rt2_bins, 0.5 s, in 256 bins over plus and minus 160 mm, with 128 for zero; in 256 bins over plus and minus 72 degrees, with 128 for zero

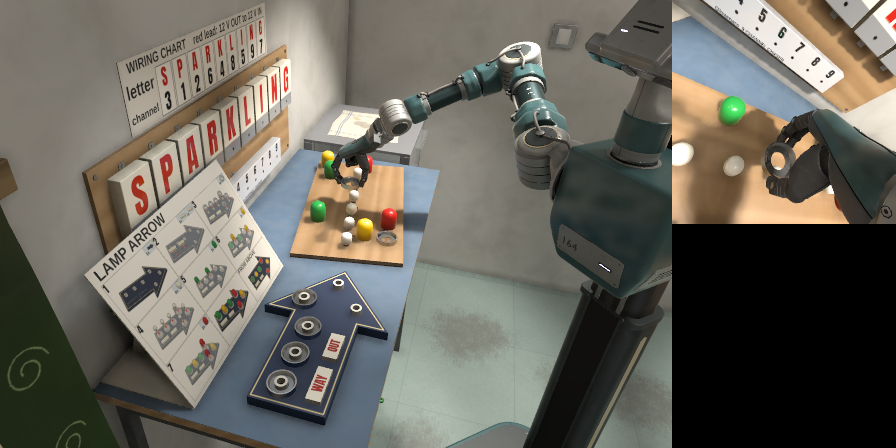R 236 -636 96, 1 0 -100, 69 -73 0, 47, tips 15 15 124, 24 76 126, 6 77 126, -10 42 56, -22 42 51. Base. Camera 810 443 758, -37 -75 -55, -90 43 3

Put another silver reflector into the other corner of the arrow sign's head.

0 170 218 129 127 127 175 170 128 128 128 128 128 128 128 128 128 128 128 128 128 128 128 128 128 128
